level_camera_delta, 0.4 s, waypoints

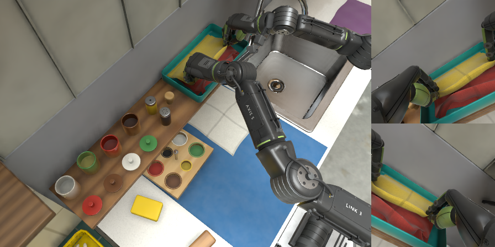R 145 739 731, -30 95 10, -76 -31 58, 0, tips 14 38 124, 25 45 124, 5 49 126, -12 47 121, -28 49 109. L 36 734 585, -19 95 26, 75 31 -58, 0, tips 16 -35 124, 22 -48 125, 4 -47 125, -12 -47 122, -28 -49 109. Base. Camera 1038, 0 88 48, 100 0 0

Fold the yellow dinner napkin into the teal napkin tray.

R508508493495500493500t504526489i494490495m500491495r500500500l500501500 L508508494495500494500t502474489i497515493m500506497r500500500l500499500 B500500500
